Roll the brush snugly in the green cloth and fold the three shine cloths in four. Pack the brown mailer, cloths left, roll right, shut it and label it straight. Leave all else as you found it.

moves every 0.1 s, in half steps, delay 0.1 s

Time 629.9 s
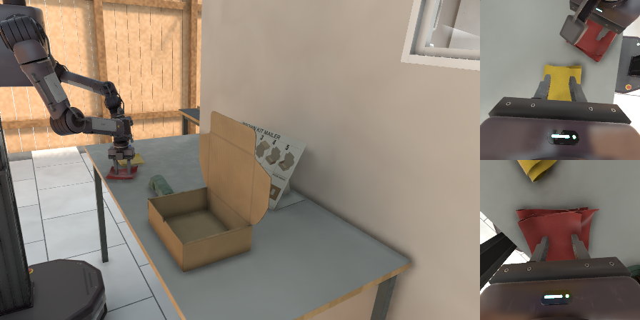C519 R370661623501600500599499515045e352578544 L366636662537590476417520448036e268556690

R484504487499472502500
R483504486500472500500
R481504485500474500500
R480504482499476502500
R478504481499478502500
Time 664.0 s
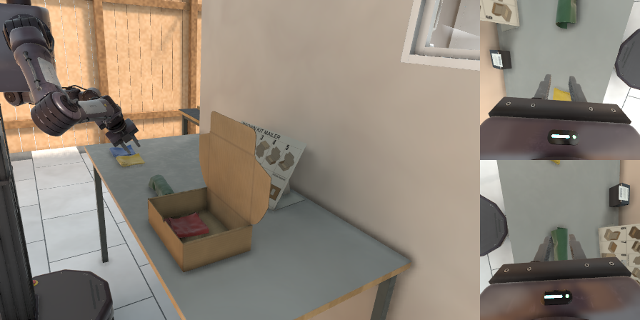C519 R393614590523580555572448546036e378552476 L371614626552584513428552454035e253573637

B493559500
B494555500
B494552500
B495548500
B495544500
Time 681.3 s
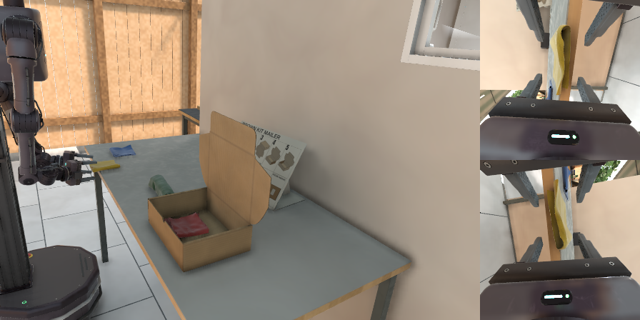C519 R335661633560514578512401508070e306582557 L325660649593515533487599492070e234577644

R508496506e495498509 L507498504
R502498501501500498500e498498504
hold
hold
R500496500500500500497 L497494501500500500496
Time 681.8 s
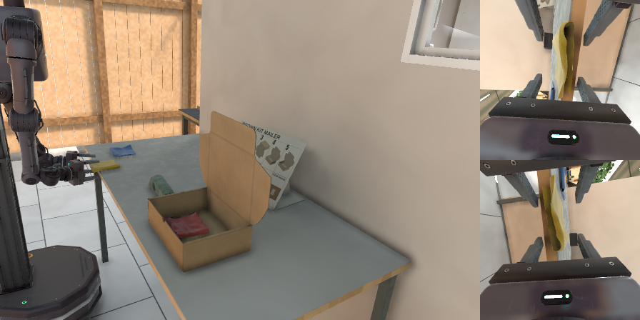C519 R337660634560511579510401507070e306582558 L327660650594512533490599493070e236577644

R500492500500500500491 L499492502500500500490
R500490500 L498490499
R498490499500500500483e503496477 L496488498500500500486
R496488498e500496475 L496488498
R495488497500500500489e502496479 L496488498500500500489
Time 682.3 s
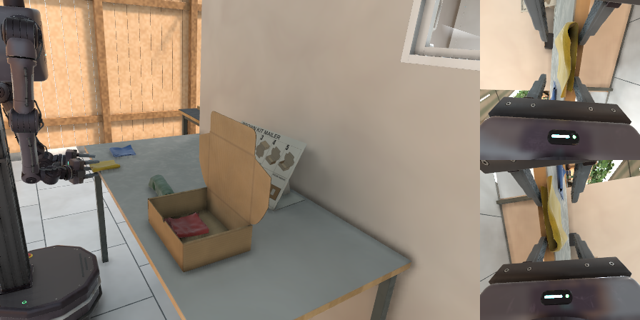C519 R337658634561512579511401506053e307582553 L327658650594512533490599493053e233576645

R498488499 L498488499
R502492501 L500492500
L502494501
R499498502
hold
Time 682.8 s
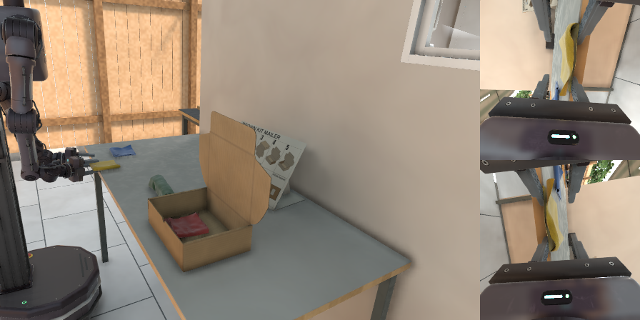C519 R337656634560512579511401507042e308581550 L327656650594512533489599493042e231576645

hold
R500498500500500500479 L499500502501500498479
hold
L500500500500500500500
R498500499
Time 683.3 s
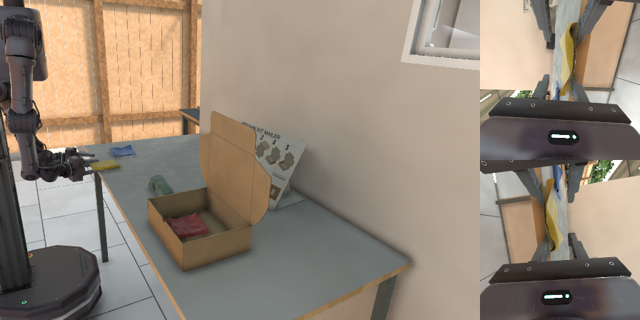C519 R337656634560512579511401507042e309581550 L327656650594512533490599494034e231576645

hold
hold
hold
hold
R500500500500500500479 L498498499500500500479
hold
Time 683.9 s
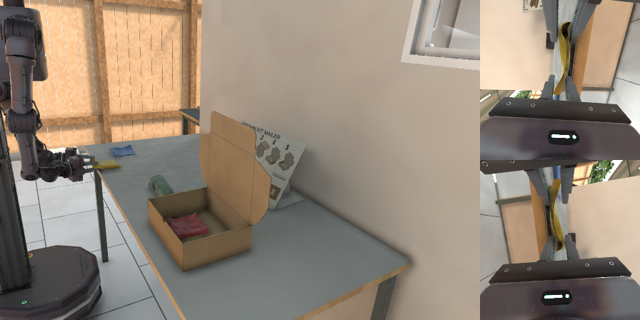C519 R337656634560512579511401507014e309581550 L327656650594512533490599494021e231576645

hold
hold
hold
hold
hold
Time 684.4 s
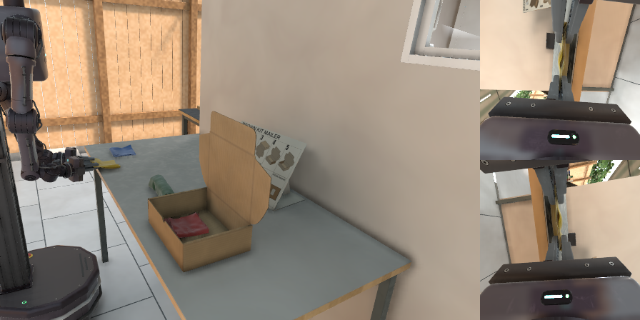C519 R337656634560512579511401506006e309581550 L326656650594512533490599494004e231576645

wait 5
R503490504498500504500 L503490504498500504500
R506478506494500506500 L508480506495500509500
R509472505494500508500 L510474507494500511500
R510472507494500511500 L511472506493500510500
R511470508494500511500 L510470507492500511500
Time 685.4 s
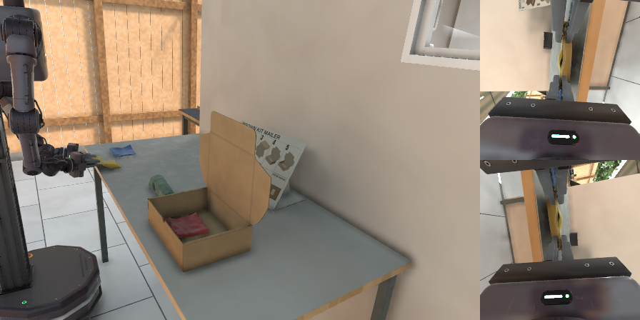C519 R339651636560519578517402511006e317579542 L329651652592520533483598489004e224574650

R511466508492500511500 L511468508493500512500
R511464508491500513500 L513466509492500514500
R515464510490500515500 L516464509490500515500
R515464510491500518500 L516462509489500517500
R517462511491500518500 L517462511489500517500
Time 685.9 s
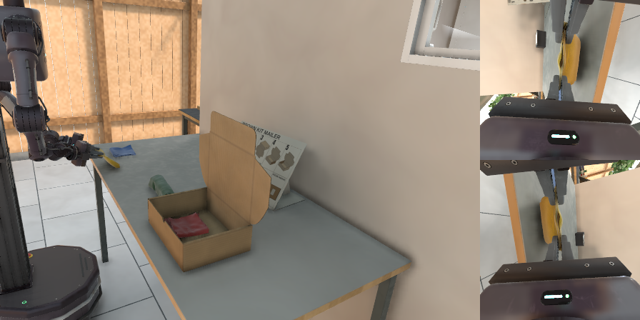C519 R343641638556534575531407519006e327573532 L333641654588535530469593481004e216570656

R517460511489498517500 L517460511489500517500
R516460513488498518500 L516460513488500518500
R516460513488500518500 L516460513488500518500
R518460512489500517500 L518460512489500517500
R518458512491500516500 L518460512490500515500
